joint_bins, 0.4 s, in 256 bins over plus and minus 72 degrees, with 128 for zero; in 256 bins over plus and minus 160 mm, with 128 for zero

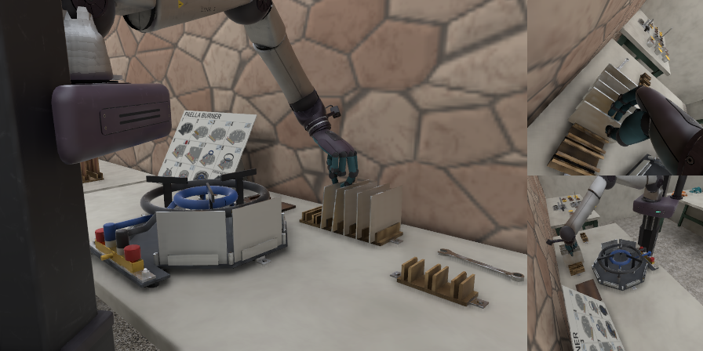R joints 29 81 14 46 126 -72 -54, 584 -349 935, 0 0 -100, -58 -81 0, 15, tips 15 31 125, 24 62 125, 6 61 125, -10 40 66, -21 40 59. Torso joints 881. Base. Camera -470 -367 1189, 96 20 -22, 20 -98 -2

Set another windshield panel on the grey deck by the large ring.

128 128 128 128 128 128 128 42 128 128 128 128 128 128 128 129 129 128 128 128 128 128 128 128 128 128 128
